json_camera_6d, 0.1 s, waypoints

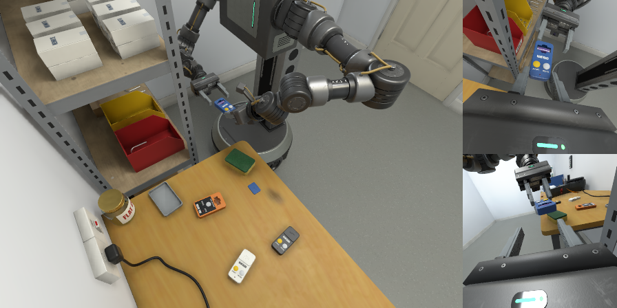R -53 -218 970, 56 68 -47, -83 46 -33, 68. L 7 -151 882, -52 -11 85, 74 -54 39, 41. Camera 772, 1 -57 -82
{"right": {"position": [-0.053, -0.218, 0.970], "rotation": [0.011, -0.572, -0.820, -0.827, 0.455, -0.329], "gripper": 0.068}, "left": {"position": [0.007, -0.151, 0.882], "rotation": [-0.416, -0.835, -0.361, 0.744, -0.540, 0.392], "gripper": 0.041}}

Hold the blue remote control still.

{"right": {"position": [-0.054, -0.219, 0.971], "rotation": [0.011, -0.571, -0.821, -0.828, 0.455, -0.328], "gripper": 0.067}, "left": {"position": [-0.015, -0.190, 0.917], "rotation": [-0.388, -0.854, -0.346, 0.784, -0.503, 0.364], "gripper": 0.031}}
